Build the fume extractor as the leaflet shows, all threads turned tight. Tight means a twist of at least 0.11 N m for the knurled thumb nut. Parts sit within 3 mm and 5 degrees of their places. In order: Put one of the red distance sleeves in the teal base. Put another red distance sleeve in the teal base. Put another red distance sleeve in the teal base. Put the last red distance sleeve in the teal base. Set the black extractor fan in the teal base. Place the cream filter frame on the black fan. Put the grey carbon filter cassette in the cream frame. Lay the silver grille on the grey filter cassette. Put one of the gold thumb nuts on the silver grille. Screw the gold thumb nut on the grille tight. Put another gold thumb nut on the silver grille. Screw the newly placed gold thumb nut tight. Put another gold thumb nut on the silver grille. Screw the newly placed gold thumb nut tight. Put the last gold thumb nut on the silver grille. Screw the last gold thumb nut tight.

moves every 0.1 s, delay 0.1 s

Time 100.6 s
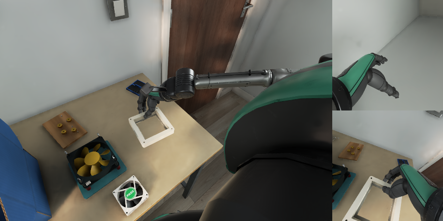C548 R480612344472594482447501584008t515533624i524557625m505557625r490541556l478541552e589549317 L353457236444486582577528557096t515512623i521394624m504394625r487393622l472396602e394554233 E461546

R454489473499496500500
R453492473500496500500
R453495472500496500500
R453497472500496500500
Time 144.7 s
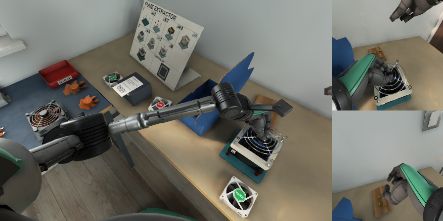C551 R610580332477564573595500531004t518533606i518560608m507544574r490540566l479539560e619559206 L570608310540584464433500425000t515463624i516440625m507455565r490458557l478459552e450583297 E515548

L496506496500497501500
L496506496
hold
hold
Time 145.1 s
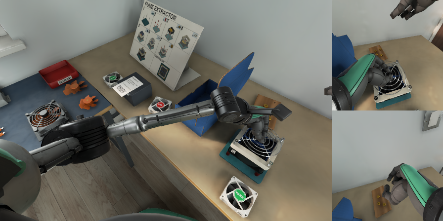C551 R610580332477564573595500531004t518533606i518560608m507544574r490540566l479539560e619559206 L569609309540585465435499424000t515463624i516440626m507455565r490458557l478459552e449584296 E515548

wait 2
L500500500500501499500
L500500500500502497500
L500501500
L500501501500500499500
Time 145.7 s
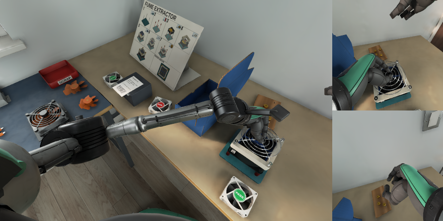C551 R610580332477564573595500531004t518533606i518560608m507544574r490540566l479539560e619559207 L569610309541584464434500425000t515463624i516440626m507455565r490458557l478459552e449584296 E515548

L500501501500500500500
L499501501500501500500
hold
L498500499500499500500
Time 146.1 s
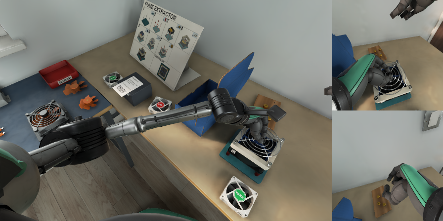C551 R610580332477564573595500531004t518533606i518560608m507544574r490540566l479539560e619559206 L569610309542583464434501425000t515463624i516440626m507455565r490458557l478459552e448584296 E515548

L499500498
L500501498
L501501499500501500500
L502501499
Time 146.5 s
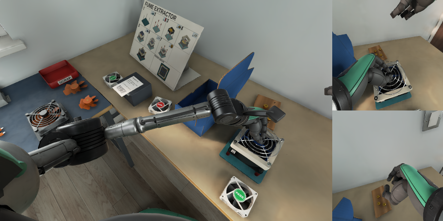C551 R610580332477564573595500531004t518533606i518560608m507544574r490540566l479539560e619559207 L568610309542583464434501425000t515463624i516440626m507455565r490458557l478459552e448585296 E515548

L501501500
L501500501500499500500
L500500501
L499500501500501500500
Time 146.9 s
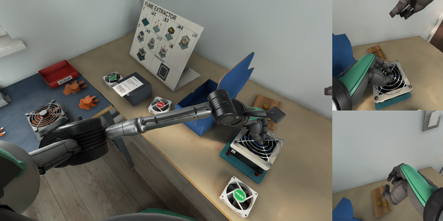C551 R610580332477564573595500531004t518533606i518560608m507544574r490540566l479539560e619559206 L569611309542583464434501425000t515463624i516440626m507455565r490458557l478459552e448585295 E515548

L499500501500501500500
L499500500
L500501499
L500502499
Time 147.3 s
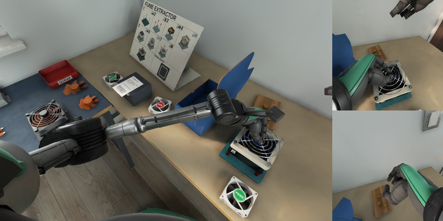C551 R610580332477564573595500531004t518533606i518560608m507544574r490540566l479539560e619559206 L569611309542583464434501425000t515463624i516440626m507455565r490458557l478459552e448585296 E515548

L500503500
L500503500
hold
hold
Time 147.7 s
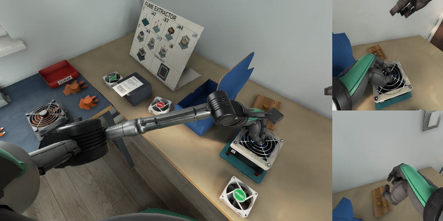C551 R610580332477564573595500531004t518533606i518560608m507544574r490540566l479539560e619559207 L569612309542583464434501425000t515463624i516440626m507455565r490458557l478459552e448585295 E515548

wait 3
Lt501496499i501505498m499500501r500500501l501500501
Lt500500499i500502499m499499503r499500503l500500503
Lt500504500i500498500m500501507r500501504l500501503
Lt500506500i500497500m500501504r500502507l501502506
